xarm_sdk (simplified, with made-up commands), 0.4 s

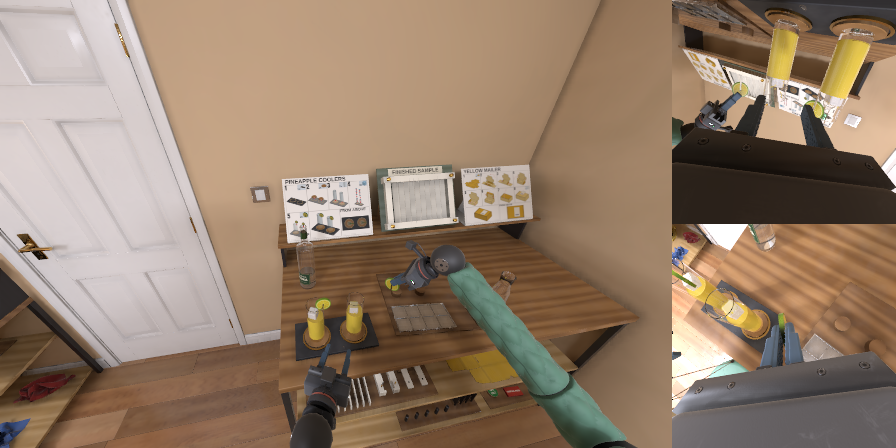R 650 -353 232, 49 42 -77, 65 -76 0, 6. L 500 -112 151, 87 -48 -14, 48 88 0, 50. Base. Camera 144 -26 803, 84 -19 -51, -22 -97 0
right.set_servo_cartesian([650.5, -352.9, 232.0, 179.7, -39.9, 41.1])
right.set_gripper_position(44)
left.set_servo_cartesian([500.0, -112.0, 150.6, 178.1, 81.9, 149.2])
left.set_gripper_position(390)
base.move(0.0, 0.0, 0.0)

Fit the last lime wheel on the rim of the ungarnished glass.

right.set_servo_cartesian([647.5, -310.0, 245.2, 180.1, -40.3, 58.7])
right.set_gripper_position(0)
left.set_servo_cartesian([499.9, -112.0, 150.7, 178.0, 81.9, 149.1])
